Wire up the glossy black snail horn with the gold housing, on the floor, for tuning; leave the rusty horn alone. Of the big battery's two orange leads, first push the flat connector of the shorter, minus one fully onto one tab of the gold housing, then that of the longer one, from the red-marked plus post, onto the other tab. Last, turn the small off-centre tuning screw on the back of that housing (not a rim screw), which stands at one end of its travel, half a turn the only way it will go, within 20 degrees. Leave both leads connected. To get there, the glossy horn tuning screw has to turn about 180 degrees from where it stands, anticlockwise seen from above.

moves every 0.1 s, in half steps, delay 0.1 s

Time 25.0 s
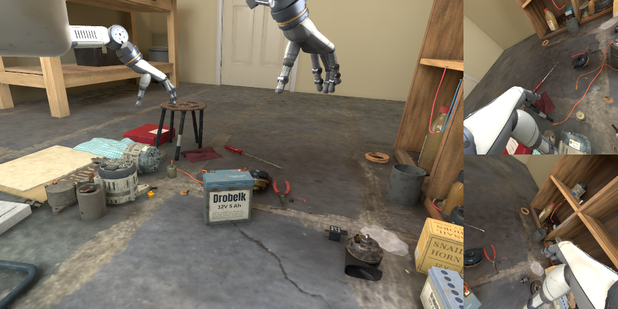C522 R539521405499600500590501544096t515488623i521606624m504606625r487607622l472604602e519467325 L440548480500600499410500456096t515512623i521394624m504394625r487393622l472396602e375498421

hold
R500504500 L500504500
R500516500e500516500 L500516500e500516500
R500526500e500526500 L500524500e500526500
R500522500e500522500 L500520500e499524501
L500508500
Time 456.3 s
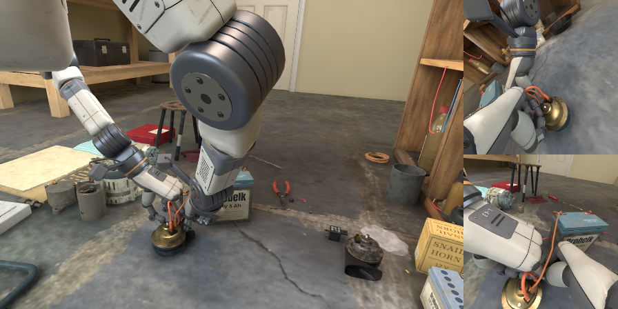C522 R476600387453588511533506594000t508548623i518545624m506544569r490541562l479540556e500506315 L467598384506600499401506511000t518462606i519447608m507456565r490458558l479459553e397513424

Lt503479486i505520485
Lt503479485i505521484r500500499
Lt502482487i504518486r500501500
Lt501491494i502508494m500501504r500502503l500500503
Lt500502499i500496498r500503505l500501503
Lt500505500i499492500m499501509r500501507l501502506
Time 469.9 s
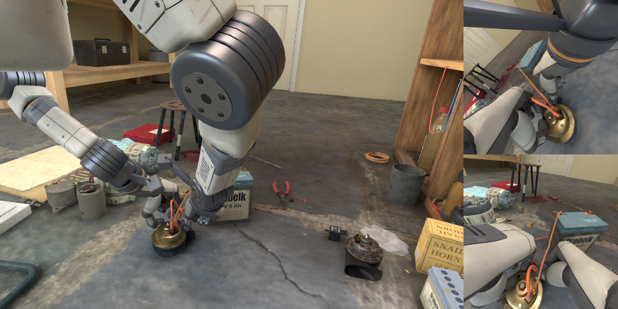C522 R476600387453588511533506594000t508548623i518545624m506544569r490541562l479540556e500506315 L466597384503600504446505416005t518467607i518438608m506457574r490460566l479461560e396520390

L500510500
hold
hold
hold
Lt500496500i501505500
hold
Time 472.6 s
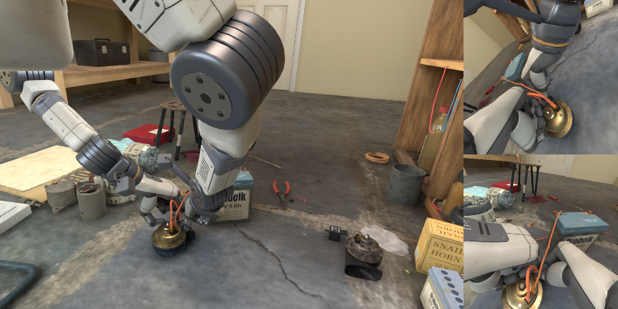C522 R476600387453588511533506594000t508548623i518545624m506544569r490541562l479540556e499506315 L467598384505600503416506447000t518463606i521447608m506456568r490459561l478460555e393518403

L499502501500530503500t502487493i501513492
L499502501499530501500t502486492i502514491r500500499
L497502503500530500500
L497504503500530500500t502485491i503515490m500499499l500500499
L497504503501530501500t502484490i504516489e511490537
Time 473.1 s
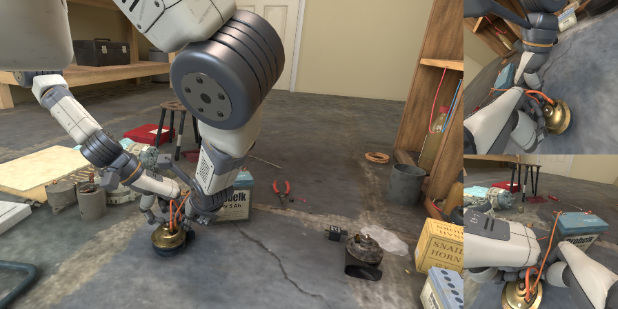C522 R476600387453588511533506594000t508548623i518545624m506544569r490541562l479540556e499506315 L467598384505600501404505473000t518463607i519447608m507456567r490459560l479460554e393516412

L497504503501528501500
L497504503500522500500t502483489i504517488m500500499r499499499
hold
Lt501482488i504518487l500499499
L496504501501500501500
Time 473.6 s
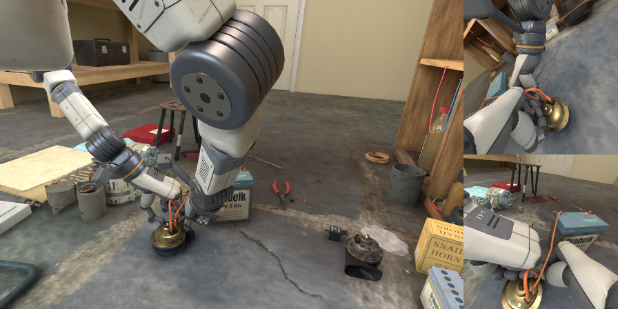C522 R476600387453588511533506594000t508548623i518545624m506544569r490541562l479540556e499506315 L467598384506600500401506491000t519462607i519447609m507456566r490458559l478459553e395514419

Lt502481487i505519486m500500499r500500499
hold
Lt501482488i504517487
Lt500491494i502508494m500501503r500500502l500500502
Lt499501499i500497498m500501504r501503504l501502505
Lt499505500i499492499m500501508r500502507l500501504
Lt499506501i499492500m500500506r500501505
Li498493501m500500505r500499503l500500502
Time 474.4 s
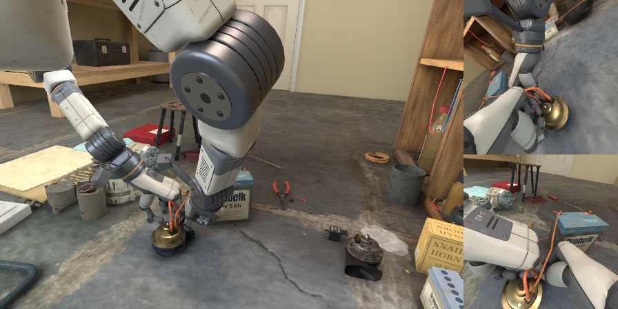C522 R476600387453588511533506594000t508548623i518545624m506544569r490541562l479540556e499506315 L467598384505600501401505491000t518464606i519442607m507457571r490460563l478460557e395514419

Lt500502500i499498500r500500502
Lr500500501
Li500501500
Li500501500l501501501
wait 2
L501492499500498500500t500499500
L500486500500494500500
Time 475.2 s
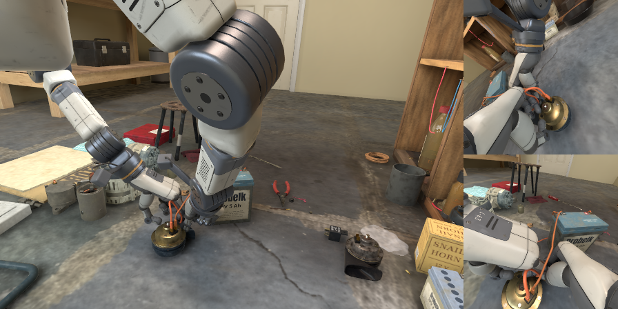C522 R476600387453588511533506594000t508548623i518545624m506544569r490541562l479540556e499506316 L467598384505600501401505491005t518468606i518438608m507457574r490460566l479461559e395514419

L494484503500490500500
L489484503500486500500
L482482504500480500500
L474482508500476500500
L470484509500476500500
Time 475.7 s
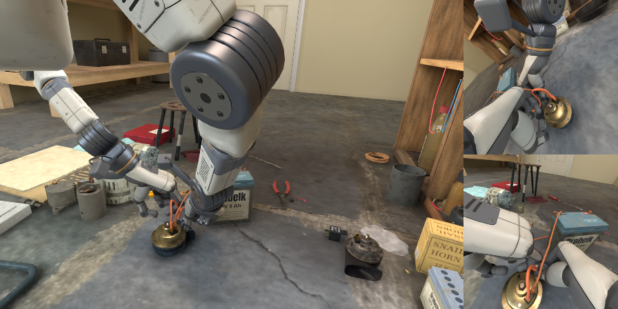C522 R476600387453588511533506594000t508548623i518545624m506544569r490541562l479540556e499506316 L464593385505600501403505477004t518467606i518438608m507457574r490460566l479461559e391513418

L469486511500480500500
L467488512500482500500
L469488514500482500500e479488504
L480492508
hold
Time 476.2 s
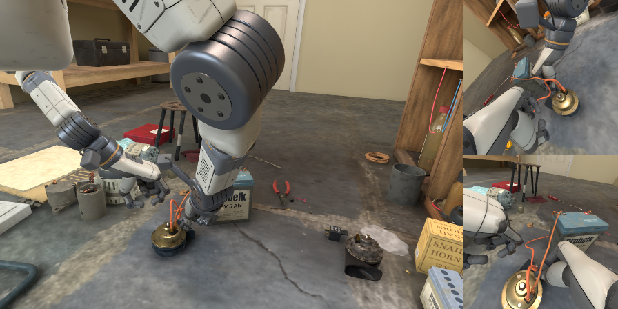C522 R476600387453588511533506594000t508548623i518545624m506544569r490541562l479540556e499506315 L455589388505600502409505460004t518467606i518438608m507457574r490460566l479461559e383510416

hold
hold
R503502494 L500494503
R504496496 L497486506
R506490497500500500500 L494484508
R506486500 L497484508
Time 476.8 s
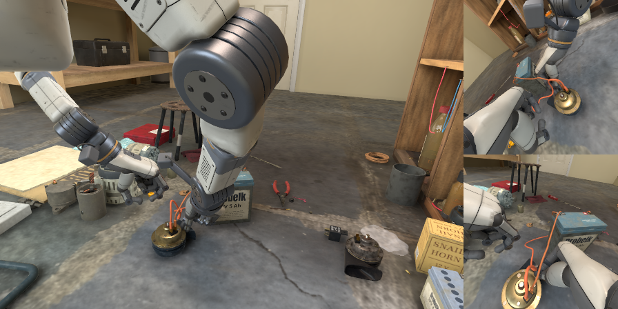C522 R476599387453588511533506594000t508548623i518545624m506544569r490541562l479540556e500505315 L454587389505600502409505460004t518467606i518438608m507457574r490460566l479461559e382509418

R509484494t507495501i498505502m500499502r500500501l500499501 L496484510
R512484486m500499503r500500503l500499502 L494482508
R516484479501500501500i499505502m500499504l500499503 L496482507
R520484475m500500503r500500503 L497484508
R520484466 L497484508
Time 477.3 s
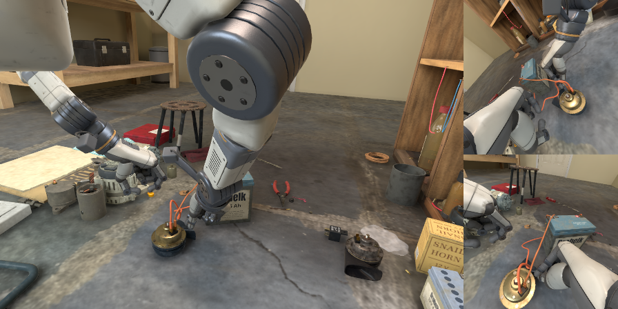C522 R480595383453588511533505594000t507546623i518545624m506543573r491541564l478539558e504502311 L453582391505600502409505460004t518467606i518438608m507457574r490460566l479461559e380506421

R522480459t508511497i501493497 L497484508
R525478454t507504499i500499500m500500497r499500497l501501497 L497484508
R523478452t507501500i501502501 L496486507
R515486469t506495501i500507502m500500497 L497492506
Rm501500500r500500501l500500501
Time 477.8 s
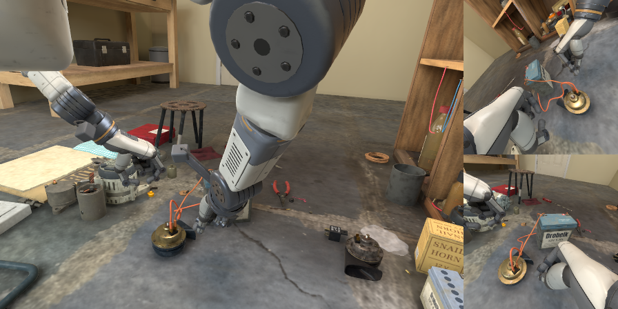C522 R486589372453588511533505594000t508547622i518545624m506543571r490541563l479540556e509495301 L452578394505600502409505460004t518467606i518438608m507457574r490460566l479461559e379504424

Ri500506502m500500502 L500500500
Rt505498501i500506502r500500502l500499502
Rt505499501m500500502
R503494494t505494502i501509503m500500501r500500501 L500494503t499512501i499488500
R507482485t503475505i499527506m500500501r500500501l500500501 L498482510t497519506i497477509
R510474476t501455503i499543505m500500501r500500501 L498476516t498522513i496469517
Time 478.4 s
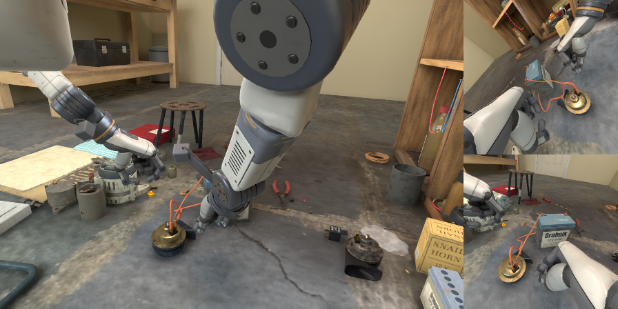C522 R486589371453587511533506594000t508545622i519545624m506543573r490540565l478539558e510494300 L452578394505600502409505460007t518469607i518436608m507457574r490460566l479461559e379503424

R510474476t503454500i498546500r500500501 L497474517t498527516i498473515
R512474478i498533496 L498474518t501521512
R510472476i498517497 L500474517t501514505
R510472476t502496499 L498474516t500505500
R512474475 L498472516
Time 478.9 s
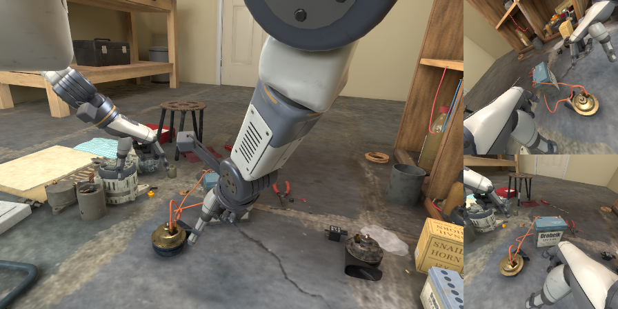C522 R490581364453588511533505594061t513494624i517596627m506543574r490540566l478539559e513487293 L452570399505600502409505460060t516504625i514401625m507457574r490460566l479461559e378498430

R513474476 L498472516t499501500
R510474476i499500500 L498474516
R509472478t501500500 L498474516
R512472478 L500474517
R512474478 L498474516
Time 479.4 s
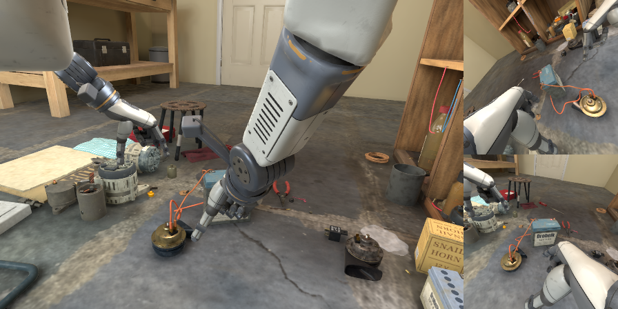C522 R493574358453588511533506594063t514494624i515599626m506543574r490540566l478539559e515478287 L451563403505600502409505460062t515506625i515401625m507457574r490460566l479461559e377492435

R510474476 L498474516
R510472476 L497474517
R510472476 L498474518
R507480482 L500480514
hold
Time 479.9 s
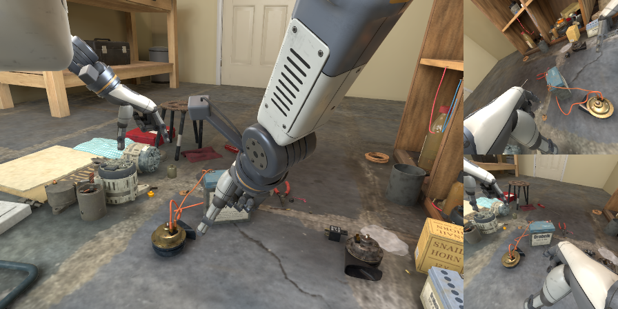C522 R496566351453588511533506594063t515494624i515599626m506543574r490540566l478539559e516469283 L451555408505600502409505460062t515506625i515401625m507457574r490460566l479461559e378485441

R501500499 L500498500
hold
hold
R500500500
hold
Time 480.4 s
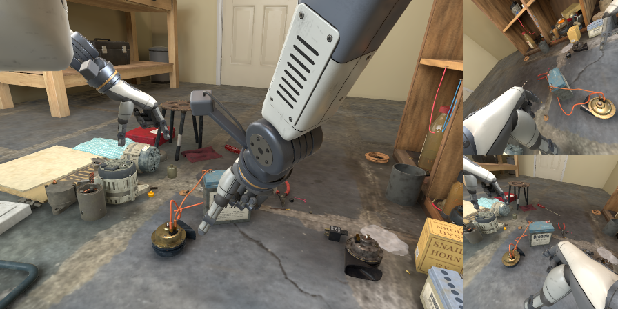C522 R497565350453588511533506594063t515494624i515599626m506543574r490540566l478539559e516468282 L451554408505600502409505460062t515506625i515401625m507457574r490460566l479461559e378484442

hold
hold
hold
hold
hold
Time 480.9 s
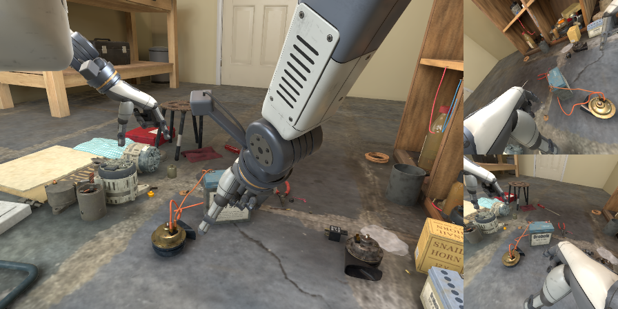C522 R497565350453588511533506594063t515494624i515599626m506543574r490540566l478539559e516468282 L451554408505600502409505460062t515506625i515401625m507457574r490460566l479461559e378484442

done
